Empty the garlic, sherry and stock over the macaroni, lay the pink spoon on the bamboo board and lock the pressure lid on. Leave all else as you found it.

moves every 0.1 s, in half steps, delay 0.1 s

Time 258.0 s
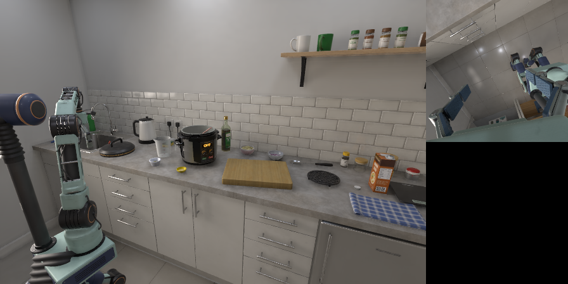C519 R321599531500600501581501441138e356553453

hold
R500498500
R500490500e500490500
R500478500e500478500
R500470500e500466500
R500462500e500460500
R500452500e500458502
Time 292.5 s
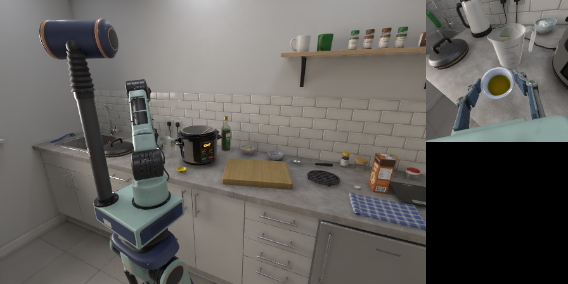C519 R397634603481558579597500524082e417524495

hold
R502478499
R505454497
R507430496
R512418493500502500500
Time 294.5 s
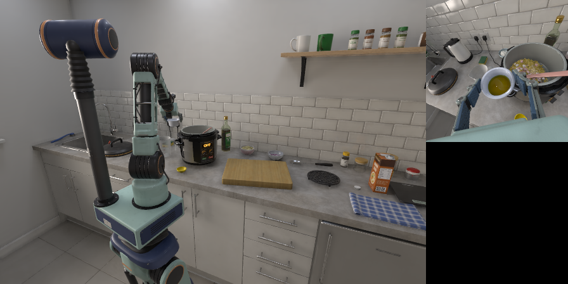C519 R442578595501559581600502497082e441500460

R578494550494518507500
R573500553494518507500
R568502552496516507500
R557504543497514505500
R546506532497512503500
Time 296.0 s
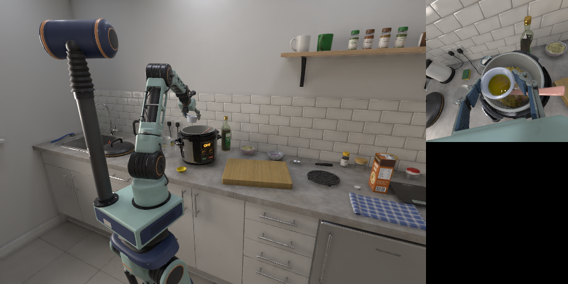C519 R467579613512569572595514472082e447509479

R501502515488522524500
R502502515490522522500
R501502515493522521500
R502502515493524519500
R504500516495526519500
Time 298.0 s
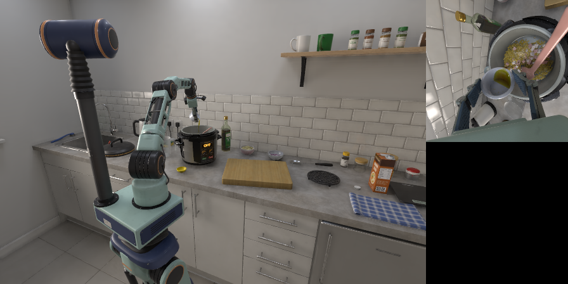C519 R473579626509580559500559419082e446525499

R510500502510524517500
R508498502512524517500
R511498499512524517500
R511500499512524517500
R511500499515524516500
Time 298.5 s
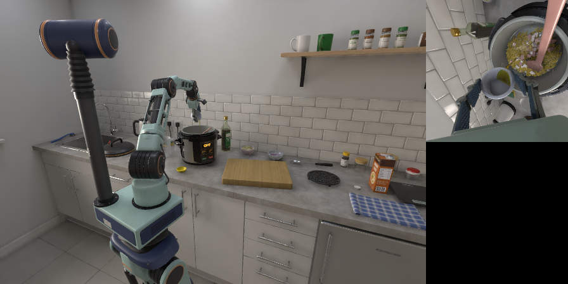C519 R475579626510576565474565428082e446522495

R509498498515524516500
R510500494515522516500
R510500494515520516500
R510502494517520516500
R508500494520520517500
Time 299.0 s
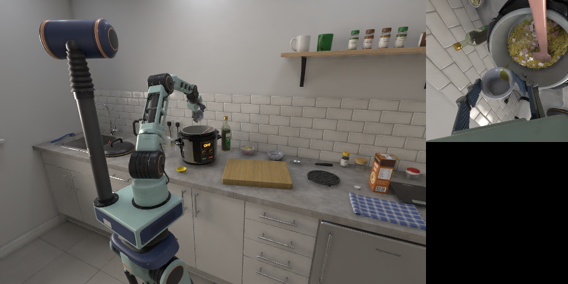C519 R478579625513566574448568448082e444517491

R509502490522518518500
R511502488523518516500
R511502488525516516500
R507502487525516516500
R508504485525514516500
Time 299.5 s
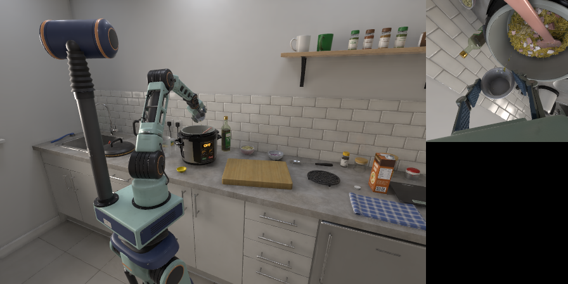C519 R481580622517551584431567474082e449512484

R508502485523514514500
R507500487520510511500e547500483
R502500492516508510500e533502490
R501500496
hold
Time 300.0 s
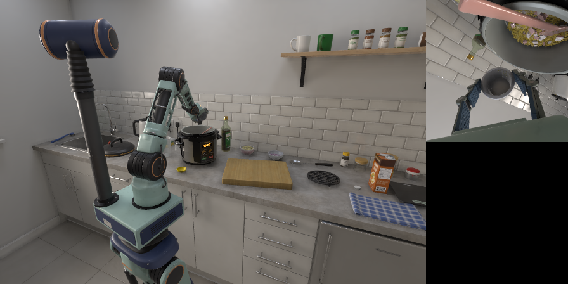C519 R482581619521538590423563491082e460512479

hold
R498500501502500500500
hold
R500500500
hold
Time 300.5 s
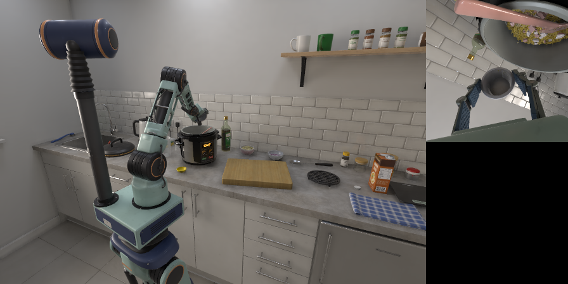C519 R482581619521538590422563492082e461512480

hold
hold
hold
R500500500499500498500
R499500506487494493500
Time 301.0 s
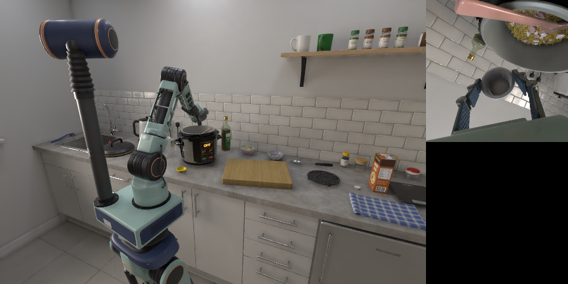C519 R482581619521538590423563492082e460512480

R493498513478488488500
R490496514475486486500
R491496512477486484500
R491496512477486484500
R493496513475484484500
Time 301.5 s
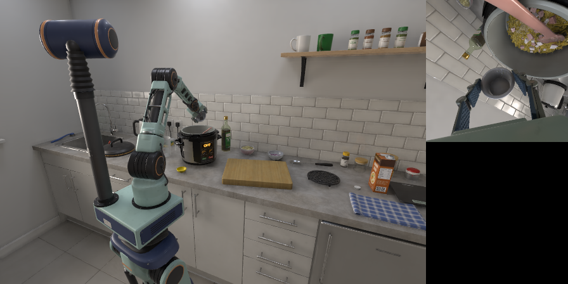C519 R481580622516553583433568470082e447513485

R488494516470478478500
R484496515466468471500
R483498510467464467500
R484500506471462468500
R483500502475460469500
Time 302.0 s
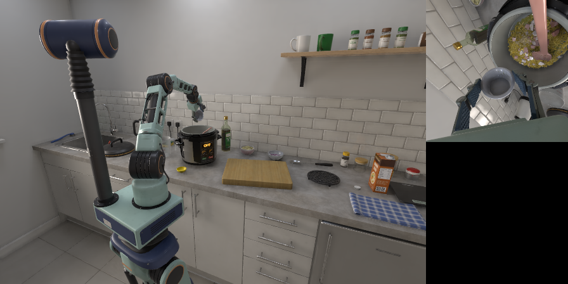C519 R476579626511574567468566432082e443521495

R482498500479458470500
R474498496481454469500
R466498487483450467500
R448496469494450468500
R431496448503452470500
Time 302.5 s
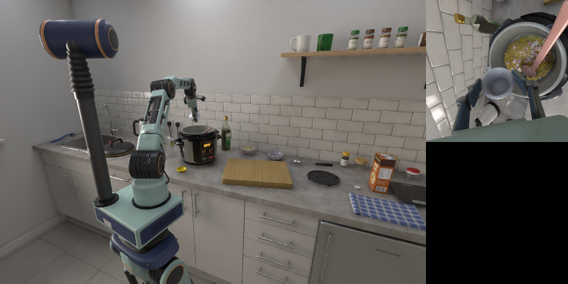C519 R469579624509581558515557419082e443521496

R420496433508452469500
R416502432508452469500
R417510436508452469500
R418516439508452469500
R423518446510454469500
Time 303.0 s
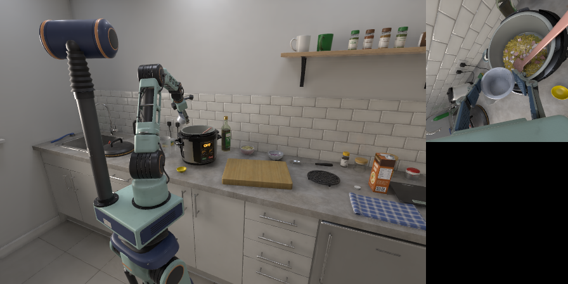C519 R447580607504573568564550442082e438505473

R423524454510454469500
R424530467512454468500
R423538477512454468500
R425546488512456468500
R425556496514458466500
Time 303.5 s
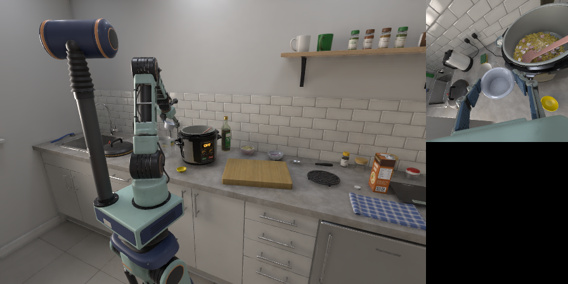C519 R426588598495565576594529481082e436503467

R422568506516458467500
R425578512516460469500
R432592516512470476500
R438602516508480485500
R447610516504486493500
